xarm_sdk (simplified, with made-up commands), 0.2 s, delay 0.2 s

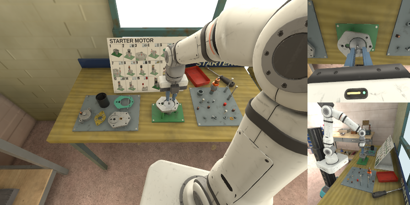R 411 184 119, 0 0 -100, 35 -94 1, 18. Camera -3 167 605, 60 14 -79, 23 -97 0
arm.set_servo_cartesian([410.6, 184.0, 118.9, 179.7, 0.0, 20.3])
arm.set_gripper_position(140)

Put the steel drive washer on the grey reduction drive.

arm.set_servo_cartesian([409.9, 187.0, 113.1, 179.9, 0.0, 20.3])
arm.set_gripper_position(0)
